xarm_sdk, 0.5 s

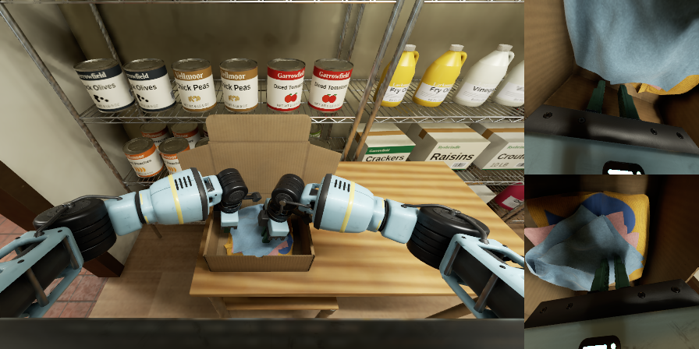R 423 -10 861, -5 26 -96, -99 -13 2, 11. L 472 119 849, 5 19 -98, -99 -15 -8, 24. Base. Head 0 44. Camera 103 0 1440, 72 0 -69, 0 -100 0
right.set_servo_cartesian([423.2, -10.4, 861.0, 179.1, 15.4, -82.5])
right.set_gripper_position(85)
left.set_servo_cartesian([472.0, 118.9, 848.8, -175.4, 10.1, -80.4])
left.set_gripper_position(187)
base.move(0.0, 0.0, 0.0)
head.move(0.1, 44.0)

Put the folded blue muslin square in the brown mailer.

right.set_servo_cartesian([423.2, -10.3, 861.0, 179.1, 15.4, -82.5])
left.set_servo_cartesian([472.0, 118.6, 840.0, -175.7, 10.9, -81.1])
base.move(-0.1, 0.1, 0.0)
head.move(0.1, 43.9)
